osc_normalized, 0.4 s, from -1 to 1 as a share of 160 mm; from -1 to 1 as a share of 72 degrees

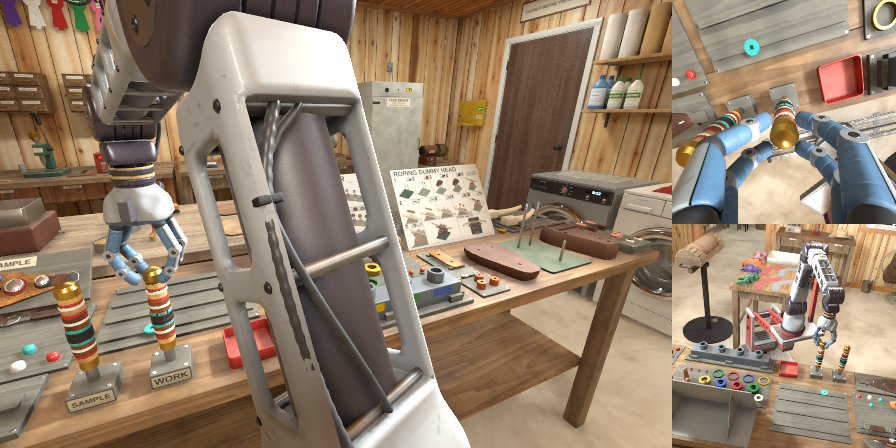R 818 -134 215, 1 0 -100, -73 -68 -1, 24, tips 18 -20 146, 18 20 146, -18 20 146, -18 -20 146. Base. Camera 291 112 468, 51 -80 -33, -84 -54 0

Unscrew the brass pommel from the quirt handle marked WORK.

[0.000, 0.000, 0.000, 0.003, 0.004, -0.544, 0.71, 0.000, 0.020, 0.000, 0.000, -0.027, 0.000, 0.000, -0.021, 0.000, 0.000, 0.022, 0.000, 0.000, 0.000, 0.000]
